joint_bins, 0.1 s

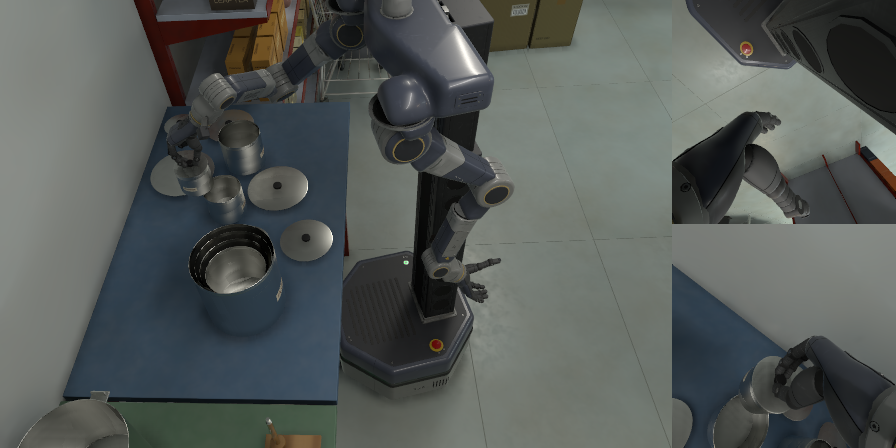R joints 21 50 -57 95 13 -96 52, 559 -107 1037, 4 0 -100, 98 -21 4, 12, tips 15 32 124, 23 59 125, 6 60 125, -10 43 56, -22 42 51. L joints 0 -42 0 60 0 -59 0, -209 193 645, -98 -1 -19, -19 0 98, 96, tips 15 21 118, 21 -115 119, 4 -115 120, -13 -116 117, -28 -113 96. Torso joints 665. Base. Camera 342 1041 2051, -8 -63 -77, -98 21 -7

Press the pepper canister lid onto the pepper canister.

134 121 123 139 127 128 123 0 128 128 128 128 128 128 128 128 128 128 128 128 128 128 128 128 129 128 126 128 129 128 255 128 128 128 128 128 128 128 128 128 128 128 128 128 128 128 129 128 128 128
